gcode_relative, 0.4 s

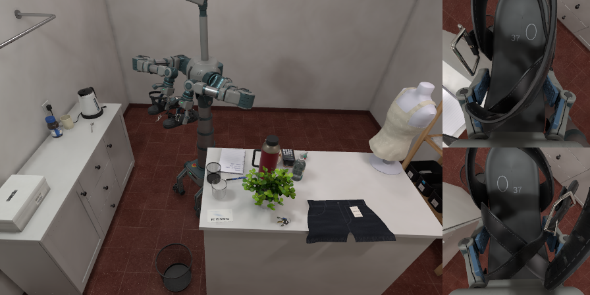R 393 71 1204, 40 2 -91, 6 -100 1, 74. L 390 273 1204, 40 -2 -92, -6 -100 0, 76. Base. Camera 1074 1449 2128, -50 -58 -65, -77 64 2

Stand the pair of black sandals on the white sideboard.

T1 G91 G1 X0.6 Y7.6 Z-0.6 A-0.4 B-0.1 C0.0 S64.8
T2 G91 G1 X0.6 Y7.7 Z-1.9 A-0.4 B-0.3 C0.1 S66.8
M100 (base) 61.5 -21.1 -5.1
